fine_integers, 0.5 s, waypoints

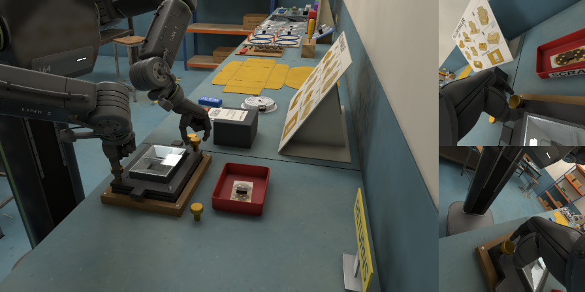R 422 -150 78, 0 1 -100, -69 72 1, 21, tips 13 16 104, 12 63 106, 6 36 62, -8 34 56, -18 33 50. L 500 47 78, 0 0 -100, -58 -82 0, 21, tips 12 -16 105, 12 -63 105, 6 -37 62, -8 -34 55, -18 -32 50. Base. Camera 929 -600 473, -43 77 -47, 87 49 -1
42213,-14973,7817,-11741,29085,121,2083,1299,1623,10433,1211,6331,10587,563,3600,6229,-829,3376,5560,-1807,3321,4997,49994,4691,7812,29948,-9480,3,2113,1242,-1611,10452,1234,-6290,10535,564,-3677,6234,-795,-3371,5498,-1779,-3243,5022,0,0,0

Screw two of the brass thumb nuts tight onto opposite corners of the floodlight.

42211,-15060,7823,-11261,29286,94,1193,1299,2123,10433,1311,5531,10487,561,3607,6246,-838,3361,5509,-1753,3328,4929,49912,4740,7728,29850,-9849,-51,1304,1242,-2111,10452,1234,-5790,10535,563,-3682,6248,-797,-3377,5503,-1763,-3236,5023,6,5,0
